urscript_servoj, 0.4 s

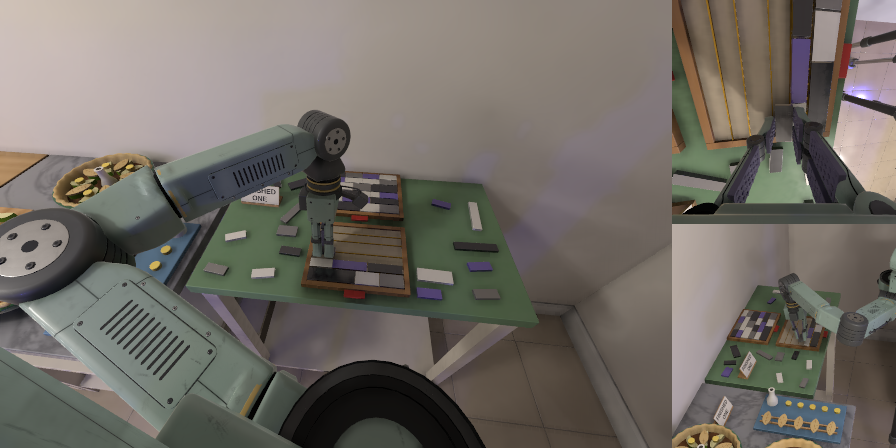R joints -89 101 83 119 69 98 44, 550 184 850, -17 -5 -98, -95 -25 18, 21. Torso joints 586. Base. Head 22 48. Camera 229 29 1314, 62 25 -74, 37 -93 0
servoj([-1.5569, 1.7686, 1.4442, 2.0854, 1.2063, 1.7056, 0.7606])
rq_move(209)
set_torso([0.586])
set_base([0.000, 0.000, 0.0000])
set_head([0.3770, 0.8382])

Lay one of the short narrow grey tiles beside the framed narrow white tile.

servoj([-1.5616, 1.7631, 1.4538, 2.0874, 1.2153, 1.6992, 0.7572])
rq_move(222)
set_base([0.000, 0.000, 0.0001])
